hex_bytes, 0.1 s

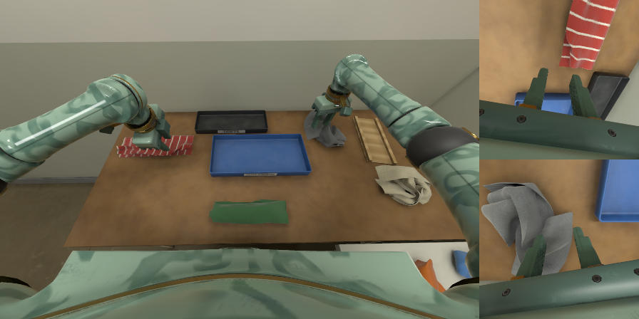R 320 464 457, 1 100 -1, -97 1 -24, 39. L -236 403 317, -1 97 25, 0 -25 97, 32. Base. Head 0 58. Camera 545, 0 85 53, 100 0 0

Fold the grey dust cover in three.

7F580781A80480071CA41800800800800800800B5B800800800800800
